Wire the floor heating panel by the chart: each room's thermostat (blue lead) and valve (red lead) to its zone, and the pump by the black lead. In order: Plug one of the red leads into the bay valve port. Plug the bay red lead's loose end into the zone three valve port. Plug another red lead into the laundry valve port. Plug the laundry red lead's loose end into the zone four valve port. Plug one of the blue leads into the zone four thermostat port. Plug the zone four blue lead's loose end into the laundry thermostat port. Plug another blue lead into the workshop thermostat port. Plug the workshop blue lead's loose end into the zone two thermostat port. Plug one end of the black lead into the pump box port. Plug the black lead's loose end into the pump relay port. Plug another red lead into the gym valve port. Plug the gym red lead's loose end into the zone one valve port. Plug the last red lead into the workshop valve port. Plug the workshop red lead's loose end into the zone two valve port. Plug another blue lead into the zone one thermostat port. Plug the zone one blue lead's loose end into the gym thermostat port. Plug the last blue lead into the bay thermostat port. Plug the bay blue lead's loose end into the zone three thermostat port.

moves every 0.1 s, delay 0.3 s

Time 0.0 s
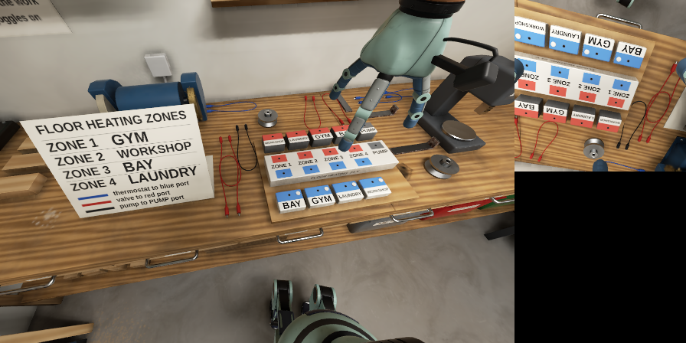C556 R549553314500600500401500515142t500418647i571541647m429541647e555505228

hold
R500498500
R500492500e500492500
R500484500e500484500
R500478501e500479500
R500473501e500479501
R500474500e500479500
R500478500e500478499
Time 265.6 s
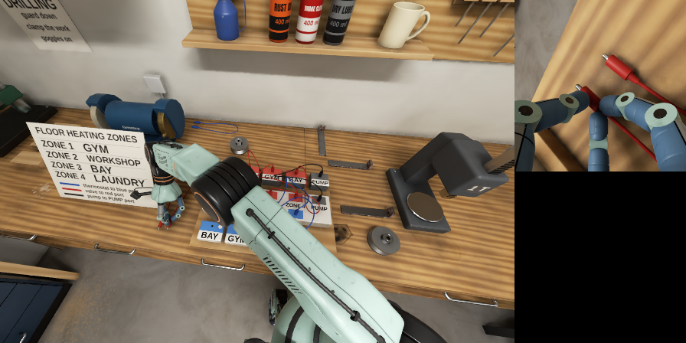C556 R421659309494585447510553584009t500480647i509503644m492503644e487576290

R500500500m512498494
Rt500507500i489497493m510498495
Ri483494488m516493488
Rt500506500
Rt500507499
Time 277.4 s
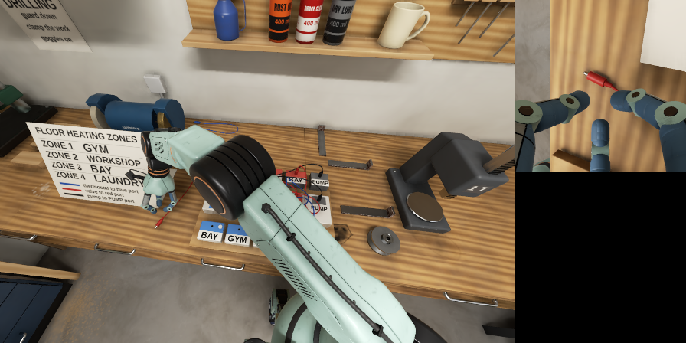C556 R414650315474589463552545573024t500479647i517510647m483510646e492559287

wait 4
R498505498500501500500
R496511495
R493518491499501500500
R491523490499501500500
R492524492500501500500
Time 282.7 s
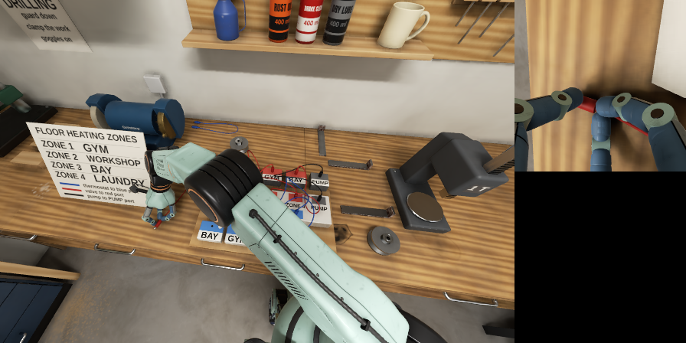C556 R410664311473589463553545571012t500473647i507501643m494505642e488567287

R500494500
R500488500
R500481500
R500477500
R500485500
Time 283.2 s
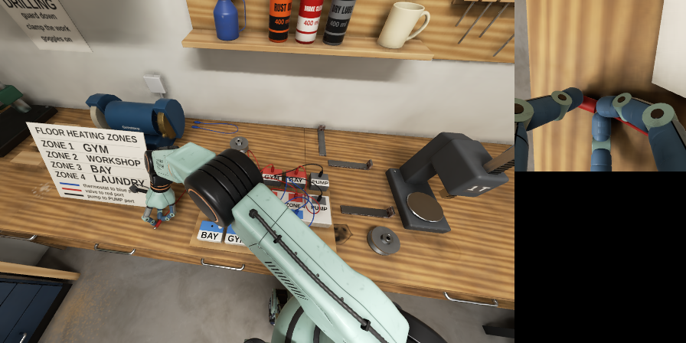C556 R410663311473589463553545571012t500473647i507501643m494505642e488567286

R500495500
hold
hold
Rt500506500
hold
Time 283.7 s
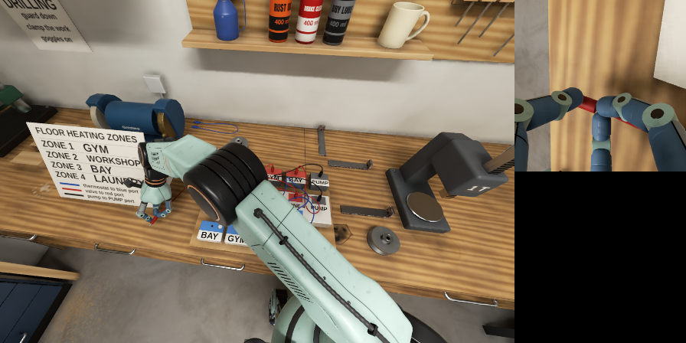C556 R410656311473589464553545571012t500473647i507501643m494505642e489562285

hold
Rt500503500
Rt500503499
Rt500504499
hold
hold
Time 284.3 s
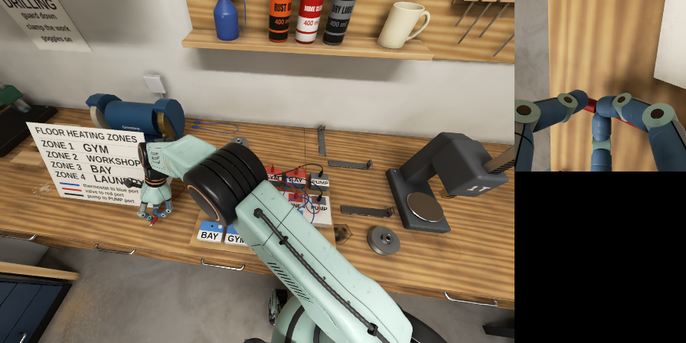C556 R410656311473589463553545571008t500479647i507501643m494505642e489562285

hold
Rt500508501i485495490m514490489
Rt500511501
hold
Rt500513497i485498490m514493489
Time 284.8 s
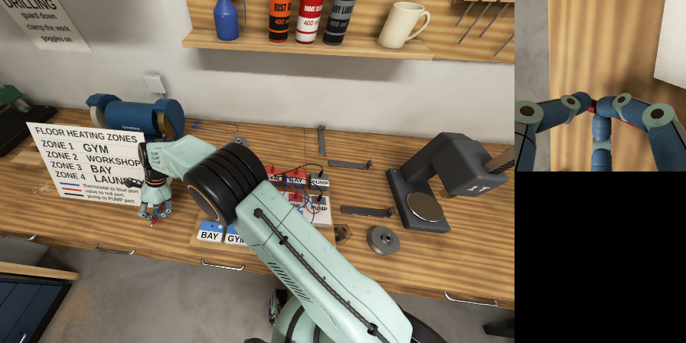C556 R410656311473589463553545571006t500482646i507501643m494505642e489562285

Rt500508497i486498491m512493490
Rt500500498
Rt500498498
Rt500498498
Rt500499499
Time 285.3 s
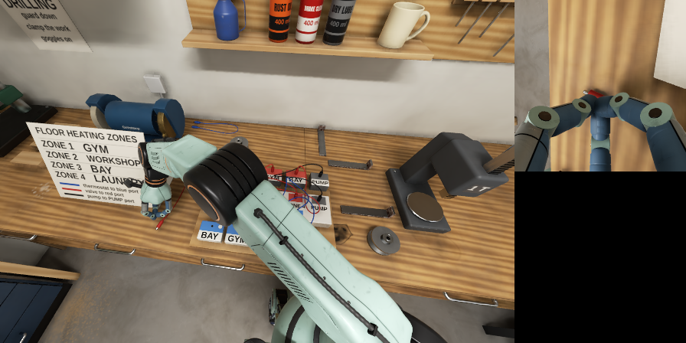C556 R410656311473589463553545571000t500490648i506498642m497502640e489562285

hold
hold
R500497500t500495499i506508504m491507505
R501493501i514511506m486510507
R504488503499499501500m486509507
R507486506497499502500i508509504m491505504
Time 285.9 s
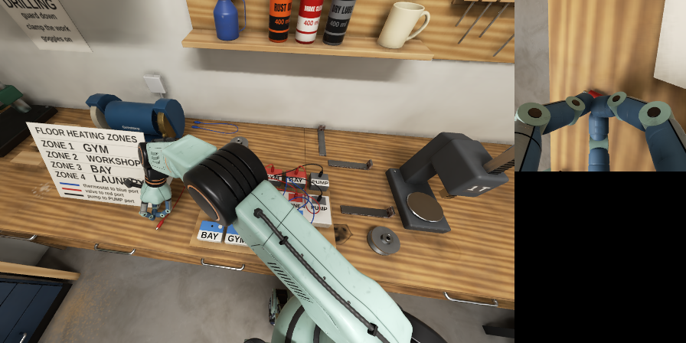C556 R410656311473589463553545571001t500485647i506495640m496501639e489562285

R509486508496498503500
R510489508496498503500
R509494506497498502500m501500500
R507499505498499502500i500501500m501500500
R504503504
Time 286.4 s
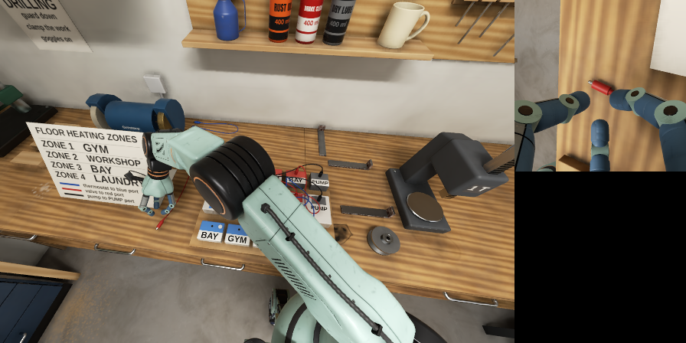C556 R414649314471587459550550571024t500480646i518509647m482510646e492560287

R502505501499500500500
hold
hold
R500500500
hold
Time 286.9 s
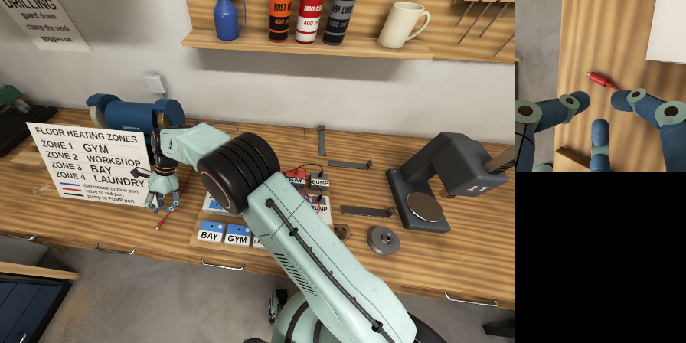C556 R416649315470585456548553570024t500480646i517510647m483510646e494560289

Rt500493500
hold
hold
hold
hold
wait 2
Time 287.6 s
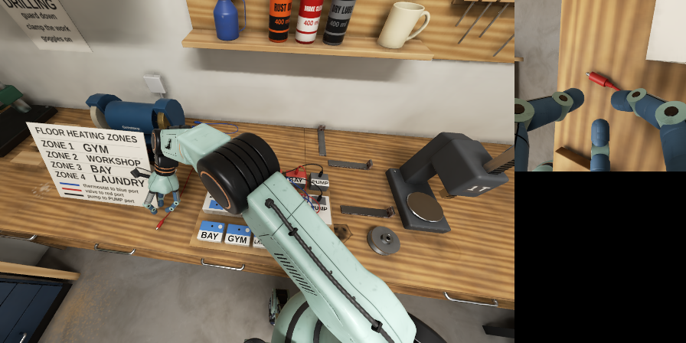C556 R416649315470585456548553570028t500473646i517510647m483510646e494561289

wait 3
R498505497
R495510494
R491517490
R490522488
R492524490
R495521494
R497517496
